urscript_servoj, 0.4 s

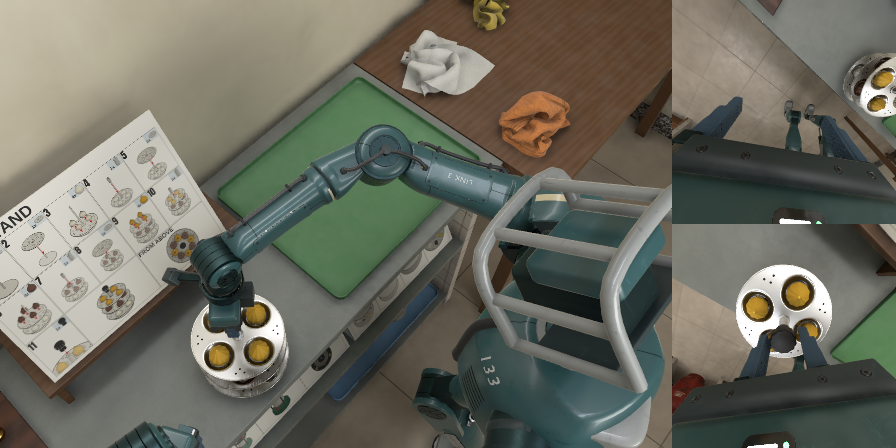R joints 106 2 -112 61 115 -79 34, 543 10 200, 1 1 -100, 33 -94 -1, 40. L joints 112 52 -97 86 103 -101 35, 495 308 303, 0 0 -100, 0 -100 0, 110. Torso joints 398. Base. Camera 232 401 1292, 15 -49 -86, -96 -28 -1
servoj([1.8543, 0.0335, -1.9604, 1.0620, 2.0111, -1.3783, 0.5955]) # right
rq_move(161) # right
servoj([1.9569, 0.9042, -1.6955, 1.5081, 1.7985, -1.7646, 0.6114]) # left
rq_move(0) # left
set_torso([0.398])
set_base([0.000, 0.000, 0.0000])

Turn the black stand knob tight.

servoj([1.8076, 0.0419, -1.8755, 1.0506, 1.9272, -1.4312, -0.2516]) # right
